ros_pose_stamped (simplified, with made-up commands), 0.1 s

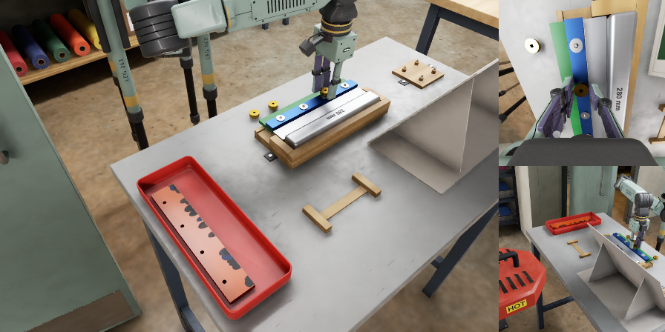R 613 260 71, 0 1 -100, 100 6 0, 29. Base. Camera 1213 -238 603, -62 30 -73, 45 89 -1
pose: {position: {x: 0.6128, y: 0.2599, z: 0.0714}, orientation: {x: -0.684, y: -0.729, z: -0.002, w: 0.002}}
gripper: {position: 0.0291}
base: {forward: 0.0000, left: 0.0000, turn_left: 0.000}

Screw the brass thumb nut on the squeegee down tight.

pose: {position: {x: 0.6128, y: 0.2597, z: 0.0715}, orientation: {x: -0.682, y: -0.731, z: -0.001, w: 0.002}}
gripper: {position: 0.0387}
